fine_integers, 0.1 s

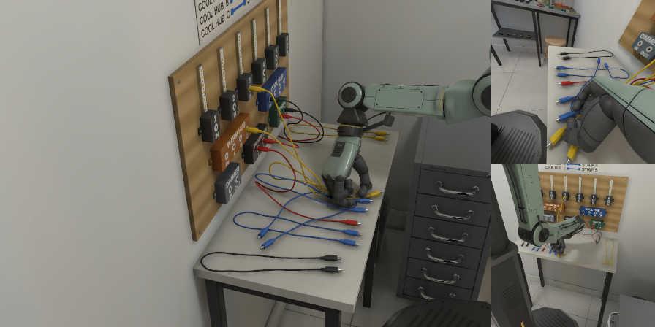R 323 138 0, -36 -9 -93, 12 98 -14, 9, tips 22 36 129, 24 76 130, 8 52 89, -14 48 80. Base. Camera -223 1051 780, 61 -59 -53, -72 -69 -6
32326,13827,18,-2040,-27651,1674,853,2210,3632,12883,2370,7577,13025,817,5214,8947,-1353,4772,7977,0,0,0

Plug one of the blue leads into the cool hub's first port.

32329,13792,-322,-2026,-27645,1670,566,2258,3938,12782,2416,7289,12939,779,5236,8923,-1353,4872,7877,11,0,0
